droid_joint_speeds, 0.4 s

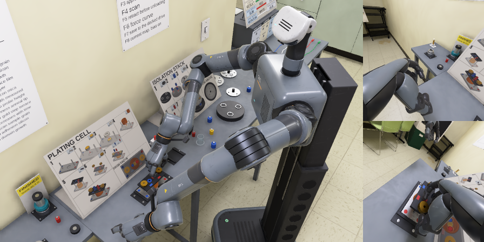R joints 52 43 -78 106 38 -45 38, 529 22 62, 0 -1 -100, 66 75 -1, 22, tips 17 20 107, 26 73 109, 6 44 75, -13 40 66. L joints 108 64 -147 98 159 13 30, 636 308 130, 24 -59 -77, -86 -49 12, 23, tips 17 -19 108, 26 -73 109, 6 -44 75, -13 -41 67. Torso joints 754. Base. Camera 505 948 1167, -6 -74 -67, -100 8 0

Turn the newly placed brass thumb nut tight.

[0.55, -0.03, -0.22, -0.36, 2.05, 0.28, -2.50, 0.77, 0.000, 0.000, 0.000, 0.000, 0.000, 0.000, 0.000, 0.000, 0.000, 0.000, 0.000, 0.000, 0.01, 0.00, -0.01, 0.01, 0.01, 0.00, 0.00, 0.76, 0.000, 0.000, 0.000, 0.000, 0.000, 0.000, 0.000, 0.000, 0.000, 0.000, 0.000, 0.000, 0.000, 0.000, 0.000, 0.000]
